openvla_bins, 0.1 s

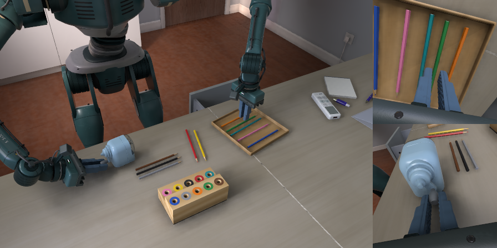R -258 125 983, 76 -1 65, 55 55 -63, 13. L 205 -31 1141, 1 75 66, -60 -52 61, 11. Base. Camera 762, 0 -76 -65

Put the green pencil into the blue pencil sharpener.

128 128 128 128 128 128 28 128 133 132 128 128 128 25 128 128 128
